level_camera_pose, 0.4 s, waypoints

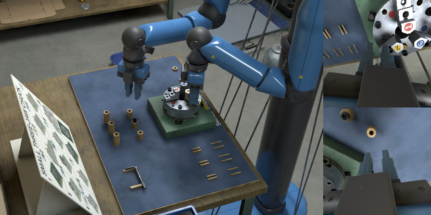R -52 1164 1386, 0 100 0, -91 0 41, 22. L 142 1109 1306, 0 100 -1, 7 1 100, 18. Base. Camera 1250, 2 66 75, 100 -4 0
R487791597500600500409500541022 L536777576500600499507501600018 B500500500

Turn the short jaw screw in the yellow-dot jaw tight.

L532777579500600500507500600020 B499500500
